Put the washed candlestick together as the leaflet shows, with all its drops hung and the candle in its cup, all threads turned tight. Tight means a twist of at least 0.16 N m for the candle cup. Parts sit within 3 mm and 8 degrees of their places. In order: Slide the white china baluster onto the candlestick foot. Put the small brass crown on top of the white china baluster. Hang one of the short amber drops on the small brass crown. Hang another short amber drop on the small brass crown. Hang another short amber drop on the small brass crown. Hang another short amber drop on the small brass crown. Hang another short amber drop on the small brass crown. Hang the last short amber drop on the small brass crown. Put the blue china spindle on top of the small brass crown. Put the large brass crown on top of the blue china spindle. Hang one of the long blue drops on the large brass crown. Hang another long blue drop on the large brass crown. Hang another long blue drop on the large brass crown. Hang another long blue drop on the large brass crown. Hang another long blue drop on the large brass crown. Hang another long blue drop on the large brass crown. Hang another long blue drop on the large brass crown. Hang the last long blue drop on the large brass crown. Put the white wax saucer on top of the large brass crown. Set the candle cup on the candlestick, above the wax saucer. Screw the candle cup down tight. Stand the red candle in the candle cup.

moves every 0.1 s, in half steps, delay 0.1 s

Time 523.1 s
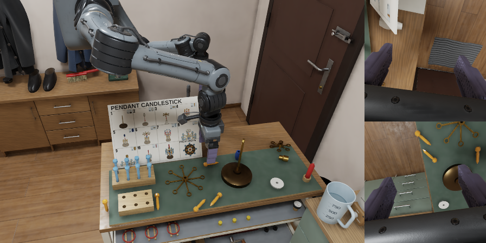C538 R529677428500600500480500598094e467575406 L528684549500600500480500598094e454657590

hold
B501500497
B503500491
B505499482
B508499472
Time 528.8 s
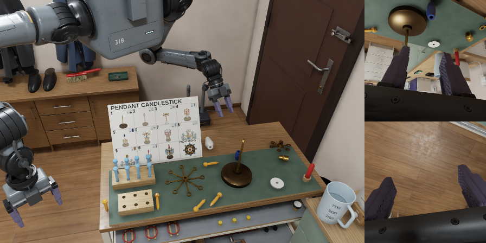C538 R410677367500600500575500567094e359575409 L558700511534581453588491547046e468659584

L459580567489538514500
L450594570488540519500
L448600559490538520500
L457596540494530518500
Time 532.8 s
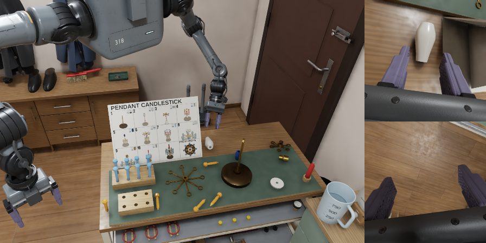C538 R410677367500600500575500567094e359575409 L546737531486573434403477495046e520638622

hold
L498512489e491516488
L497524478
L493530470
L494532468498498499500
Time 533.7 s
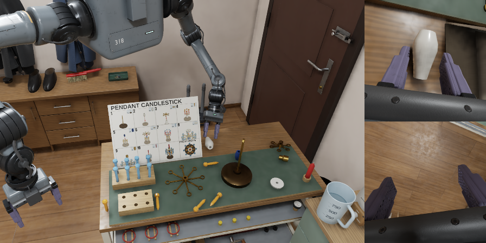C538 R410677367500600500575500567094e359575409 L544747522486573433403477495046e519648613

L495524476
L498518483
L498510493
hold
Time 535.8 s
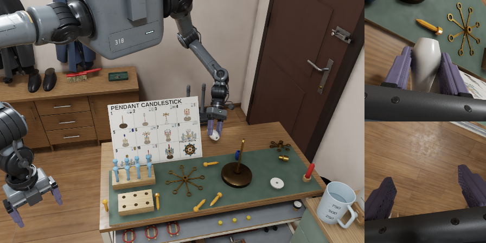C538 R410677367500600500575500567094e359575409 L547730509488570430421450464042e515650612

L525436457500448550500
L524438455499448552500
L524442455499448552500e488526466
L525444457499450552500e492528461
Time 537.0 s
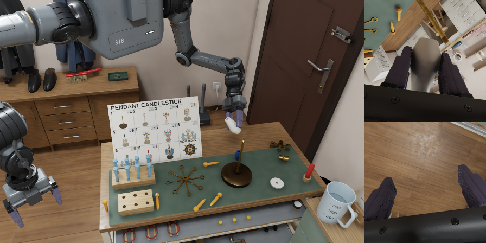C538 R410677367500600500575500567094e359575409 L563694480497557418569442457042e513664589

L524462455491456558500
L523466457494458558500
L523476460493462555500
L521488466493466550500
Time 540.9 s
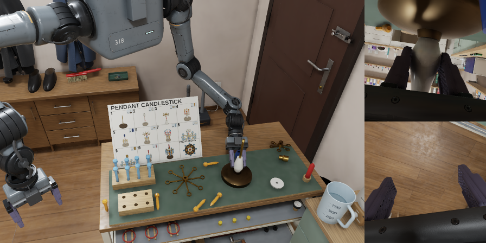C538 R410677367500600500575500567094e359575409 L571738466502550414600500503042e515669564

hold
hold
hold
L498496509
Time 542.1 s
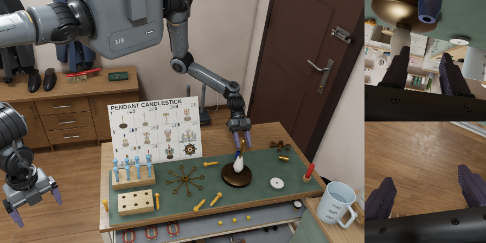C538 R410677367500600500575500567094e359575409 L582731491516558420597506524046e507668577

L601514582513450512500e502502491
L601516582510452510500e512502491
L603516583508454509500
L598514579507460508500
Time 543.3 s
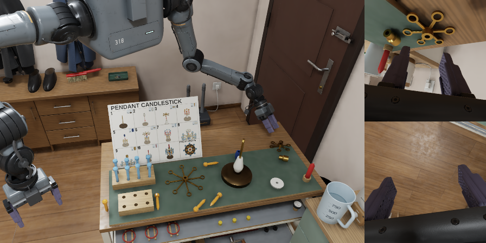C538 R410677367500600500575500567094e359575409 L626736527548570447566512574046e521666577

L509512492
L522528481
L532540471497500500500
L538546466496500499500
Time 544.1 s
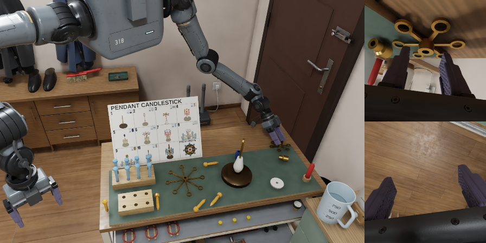C538 R410677367500600500575500567094e359575409 L635749518548568445566513574046e538662567

L506510495
hold
hold
L498500499499500502469
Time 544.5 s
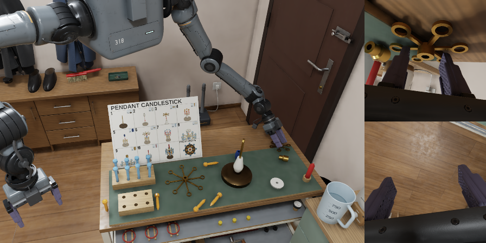C538 R410677367500600500575500567094e359575409 L637751516548569445566513574046e543660564

hold
hold
hold
hold
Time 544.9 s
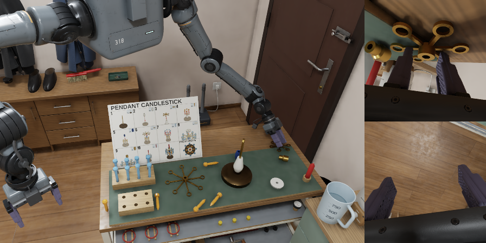C538 R410677367500600500575500567094e359575409 L636751516547569445566514574030e543659564

hold
hold
hold
L500484500
L498466499
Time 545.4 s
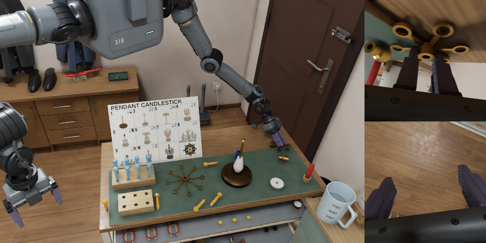C538 R410677367500600500575500567094e359575409 L636751516547569445566514574023e543659564

L494448495
L485434486503498500500
L463420469504498501500e421530505
L443412452504498501500
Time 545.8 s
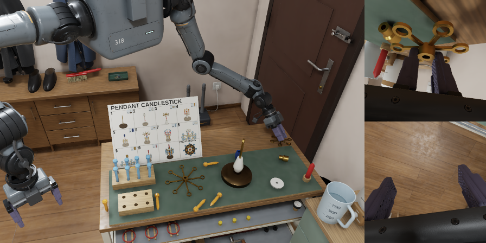C538 R410677367500600500575500567094e359575409 L634738514548570447565512575023e533664568

L432412444504498501500
L429416438507498500500
L425420436507498500500
L422422434506498502500
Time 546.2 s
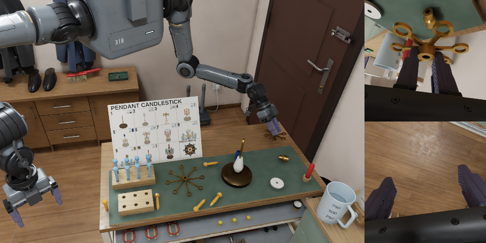C538 R410677367500600500575500567094e359575409 L618719502548573451564509576023e515669567

L422426434506498502500
L422428431507498500500
L419430428509498502500
L418432430509498502500
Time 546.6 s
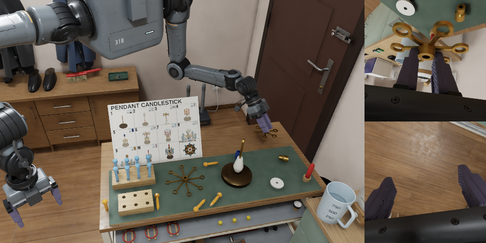C538 R410677367500600500575500567094e359575409 L601703488548576456562505578023e504670565

L416436429509498502500
L414446428508498503500
L419462431506498502500
L431478442506498502500
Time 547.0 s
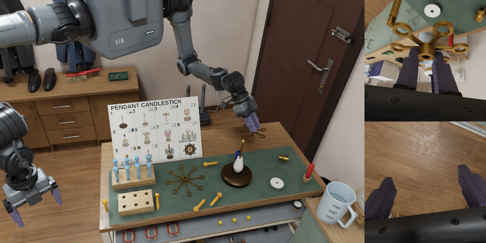C538 R410677367500600500575500567094e359575409 L581690472547580462561502580023e515668572

L457502465504498501500
L480520483
L494518495502500501500
hold
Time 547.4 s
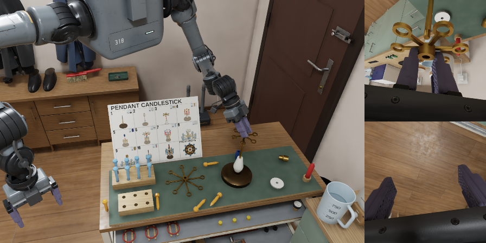C538 R410677367500600500575500567094e359575409 L573691466547581465560500580023e533663572

L502498497
hold
hold
L501506498498500499500
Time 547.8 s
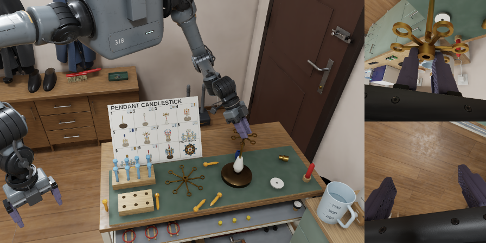C538 R410677367500600500575500567094e359575409 L573691466547581465560500580023e533663572

L501512498
L500516500
L500518500
L500522500
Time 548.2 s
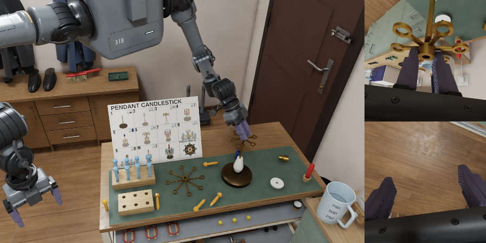C538 R410677367500600500575500567094e359575409 L573694466547581465560500580023e532663572

L500528500
L500544500
L500556500
L500562500
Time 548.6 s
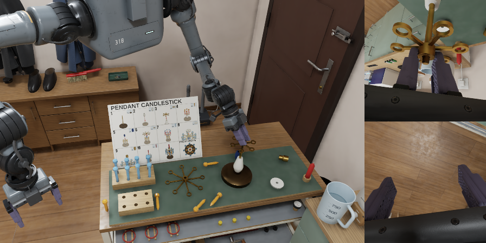C538 R410677367500600500575500567094e359575409 L573703465547581465560500580023e530664572

L498562499
L498562499
L500560500
L500542500
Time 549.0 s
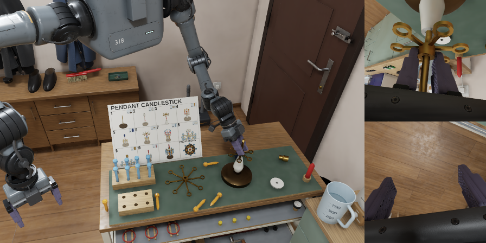C538 R410677367500600500575500567094e359575409 L573717465548581465560500580023e527665572

L500520500
L500506500
hold
hold
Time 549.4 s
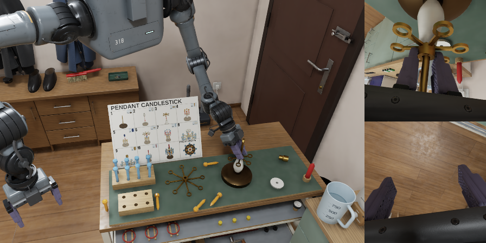C538 R410677367500600500575500567094e359575409 L573721465547581465560500580023e526666571

L500500500500500500515
hold
hold
hold
L499498502
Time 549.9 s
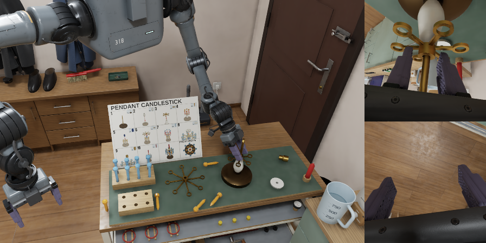C538 R410677367500600500575500567094e359575409 L573721465547581465560500580038e526666571

L491484508
L482470514500500500522
L473456519500502500500e518488529
L459448521502506501500
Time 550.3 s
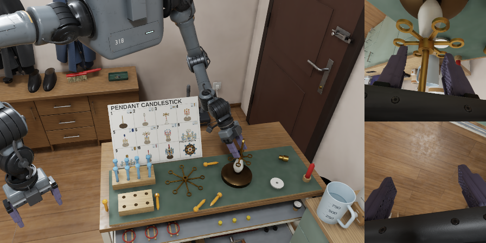C538 R410677367500600500575500567094e359575409 L570716467547581465560500580059e526665574

L430452522509524504500
L399462521517542508500
L380474517520556507500
L373484512518564509500
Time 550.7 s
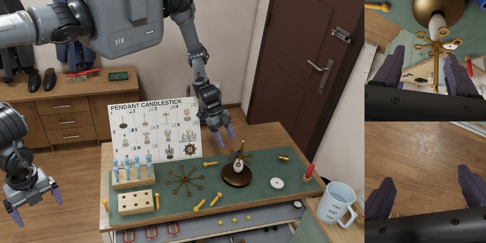C538 R410677367500600500575500567094e359575409 L552706472536585462577496564060e526663582

L370492509516566509500
L366496509511564508500
L368496508507560508500
L371496508504554505500
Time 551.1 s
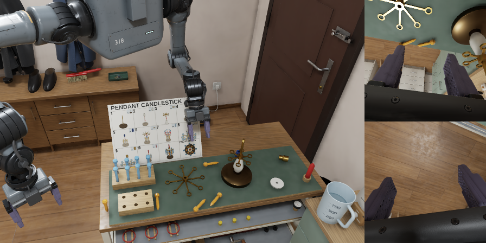C538 R410677367500600500575500567094e359575409 L520704475508591460599497514060e496666585

L374496507502544504500
L386494509500532503500
L414494508499518504500
L446496505500508503500
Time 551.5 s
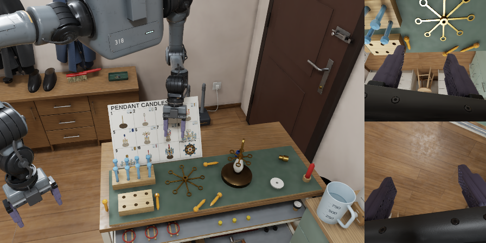C538 R410677367500600500575500567094e359575409 L497703477497591459599499490060e498665588

L472498501
hold
hold
hold
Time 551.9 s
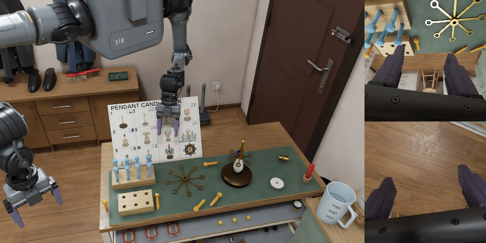C538 R410677367500600500575500567094e359575409 L493703477495591460599500488060e505665588

hold
hold
R500492500e500492500 L500492500e499492502
R500480500e500480500 L500480500e499478502
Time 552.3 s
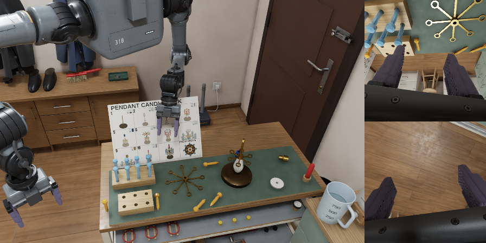C538 R410677367500600500575500567094e359575409 L493703477495591460599500488060e504665588

R500466500e500466500 L500466500e502464501
R500454500e499458502 L501454498e500458500
R500446500e496458502 L501446498e494458498
R500452500e499458502 L499452502e496460499
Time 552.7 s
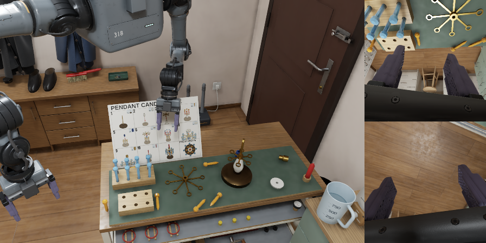C538 R410667367500600500575500567094e359566409 L492692477495591460599500488060e503656589

R500460500e500460500 L500460500e500460500
R500458500e500460500 L502458501e500460500
R497458500e500460500 L498458499e500460500
R500462500e500460500 L500462500e502460501
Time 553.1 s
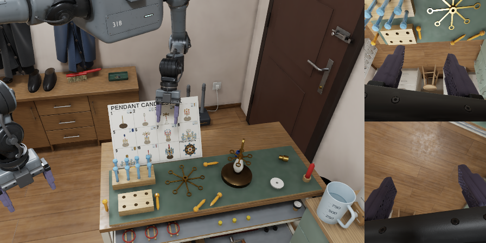C538 R410658367500600500575500567094e358559409 L493684477495591460599500488060e503649588

R500464500e501460498 L499464502e500460500
R500462500e501458498 L502462501e503460500
R500460500e500460500 L501460498e500460500
R500466500e501460498 L498466499e502460501
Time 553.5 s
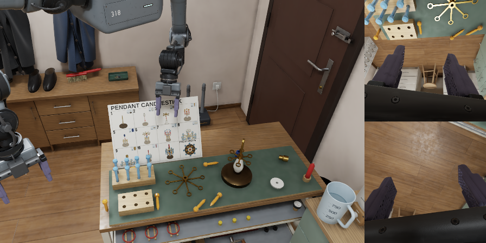C538 R410650367500600500575500567094e359550409 L493675477495591460599500488060e504640588

R500478500e505466496 L497478500e507464500
Re505484496
L503500500
hold
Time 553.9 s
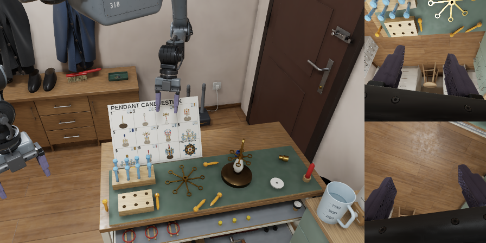C538 R410646367500600500575500567094e359544409 L492672477495591460599500488060e505633589

hold
hold
B500501501
B503508507
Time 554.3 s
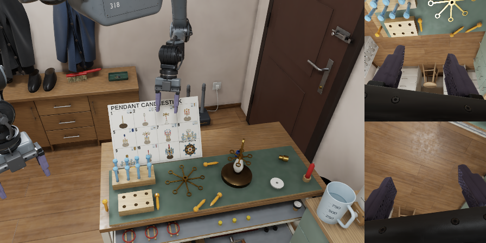C538 R410646367500600500575500567094e359544409 L492672477495591460599500488060e504634589

B508519515
B512532524
B516542533
B519550539
